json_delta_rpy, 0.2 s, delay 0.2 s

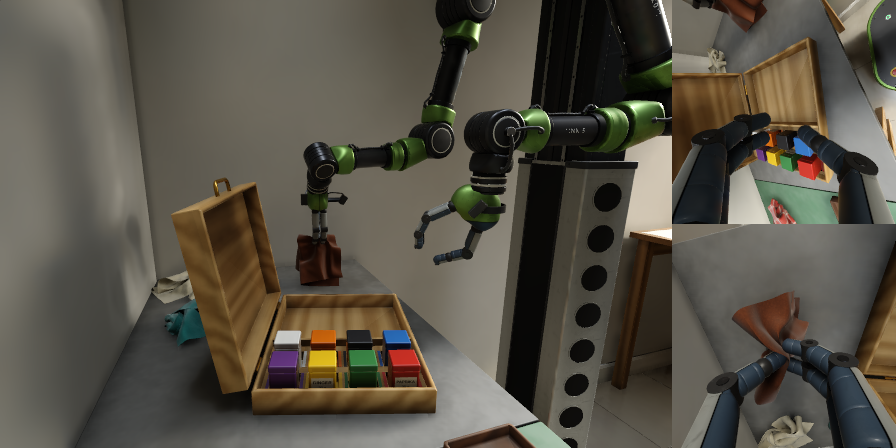R 497 -156 134, -1 0 -100, -11 99 0, 0, tips 0 -6 142, 12 7 144, -12 7 144. L 292 192 203, 59 -28 -76, -69 31 -65, 30, tips 0 24 145, 12 -23 146, -12 -23 147. Base. Camera 530 827 399, -8 -97 -22, -100 9 0

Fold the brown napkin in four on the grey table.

{"right": {"position": {"x": 11.9, "y": -4.0, "z": 5.9}, "rotation": {"roll": 0.0, "pitch": 0.0, "yaw": 6.8}}, "left": {"grip": 0.24}}
